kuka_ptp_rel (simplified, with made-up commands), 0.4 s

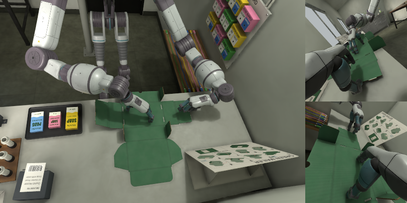R joints 65 24 -61 98 50 -62 1, 672 102 20, 2 2 -100, 52 85 3, 119, tips 21 -12 151, 30 129 154, 6 130 154. L joints 46 32 2 73 88 -100 -81, 691 374 38, 6 -36 -93, -11 92 -36, 43, tips 22 -13 144, 23 -98 144, 8 -54 93. Torso joints 509. Base. Camera 1132 -73 1005, -46 23 -86, 19 97 16

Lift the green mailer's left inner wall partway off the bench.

R: GRIP(118.5)
L: PTP_REL {A1 0.19, A2 0.06, A3 0.13, A4 2.26, A5 0.38, A6 -0.33, A7 2.45}
L: GRIP(24.8)
L: SET_thumb({thumb_x 0.2, thumb_y -4.4, thumb_z -1.7})
